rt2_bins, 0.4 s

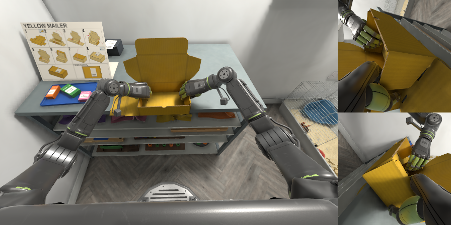R 564 -110 21, 34 19 -92, -13 98 15, 13, tips 15 42 123, 21 70 125, 4 69 125, -13 67 121, -28 69 110. L 582 118 22, 60 0 -80, -1 100 -1, 0, tips 12 -42 123, 16 -55 126, 4 -52 125, -12 -48 121, -27 -49 109. Base. Head -1 54. Camera 92 -3 535, 59 -1 -81, -2 -100 0

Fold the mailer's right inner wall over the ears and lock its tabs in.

0 128 128 128 128 128 128 251 126 111 137 128 137 130 128 133 129 129 130 128 128 129 128 128 128 128 128 128 128 254 128 128 128 128 128 128 128 128 128 128 128 128 128 128 128 128 128 128 128 128
